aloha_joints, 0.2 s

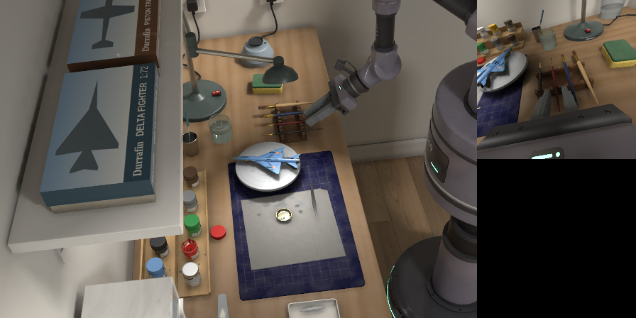R joints 59 74 108 106 63 -20, 423 -307 40, 79 1 -62, 0 -100 -1, 26. Torso joints 211. Camera 599 1005 1277, 3 -69 -72, -99 7 -10
[1.024, 1.300, 1.893, 1.848, 1.091, -0.343, 0.24, 0.211]

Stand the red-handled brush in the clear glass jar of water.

[1.019, 1.311, 1.882, 1.858, 1.090, -0.345, 0.24, 0.211]
